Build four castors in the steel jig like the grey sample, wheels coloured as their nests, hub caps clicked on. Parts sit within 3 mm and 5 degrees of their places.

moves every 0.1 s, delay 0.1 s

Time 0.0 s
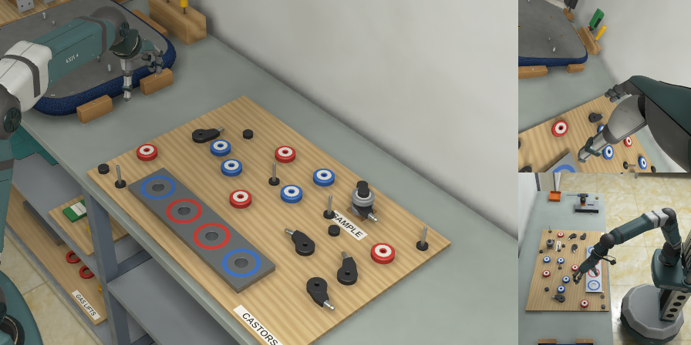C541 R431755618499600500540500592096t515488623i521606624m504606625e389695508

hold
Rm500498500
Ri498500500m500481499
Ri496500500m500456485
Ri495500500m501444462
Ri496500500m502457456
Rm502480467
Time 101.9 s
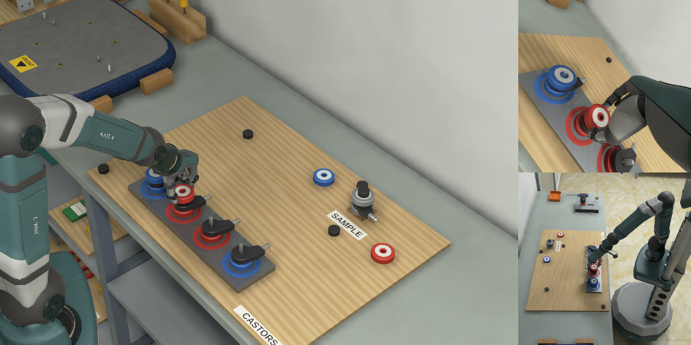C541 R456794571500600500556500583026t515518624i515573625m507544563e404686489

R500505500t500505499i500495499
R500503500t500499500i500501500
Rt500497500i500503500
Rt500495500i500505500
Rt500492500i500509500m500499505
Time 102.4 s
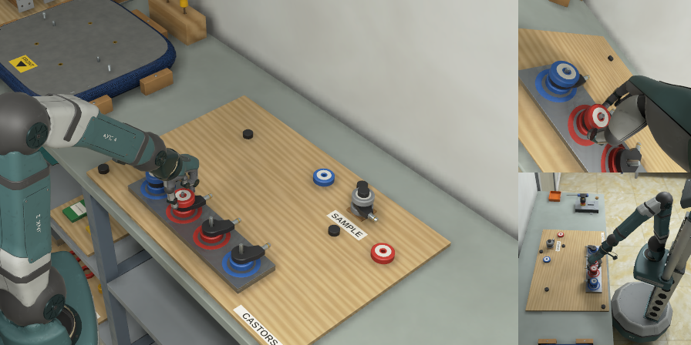C541 R456797571500600500556500583029t515515624i515575625m507544563e405686490

Rt500495500m500499507
Rt500498500i500505500m500499508
R500499500t500499500i500502500m499500506
R500491500
R502483499500501500500m500501503
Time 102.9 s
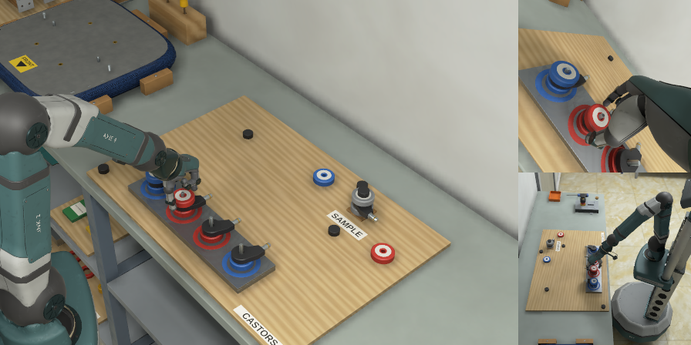C541 R456797571500600500556500583039t515510624i515584625m507543572e405686490

R508480497500502500500
R517483495500504500500m500500501
R531490491500508500500t500501500
R543497487500511500500
R551501485500512500500
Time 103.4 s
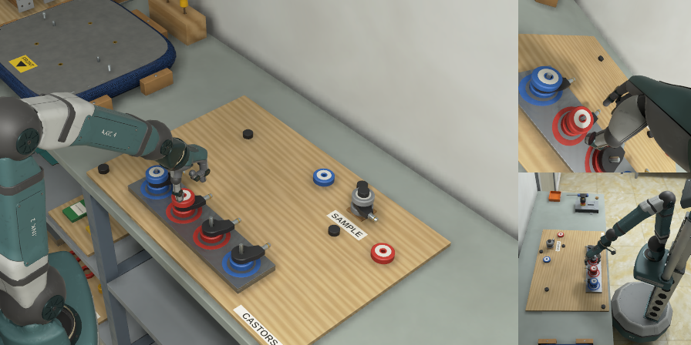C541 R462789569500600500561500579040t515509624i515584625m506544574e404686487

R554503484500512499500
R555505482500512499500
R555506482500511499500
R555507482500511499500
R555508482500510499500
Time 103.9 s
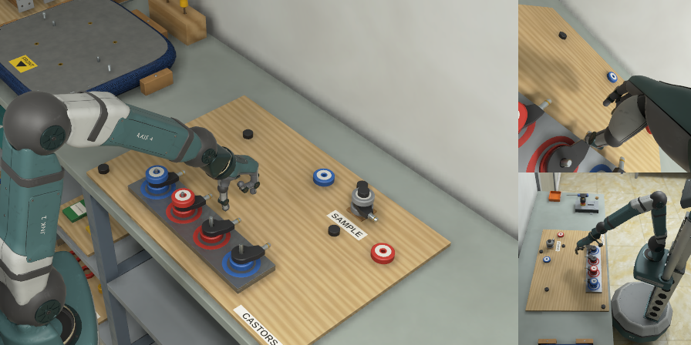C541 R489791562500600500576500565040t515509624i515584625m506543574e414688493

R555509482500509500500
R555509482500509500500
R555508482500509499500
R554508482500508499500
R554508482500507499500
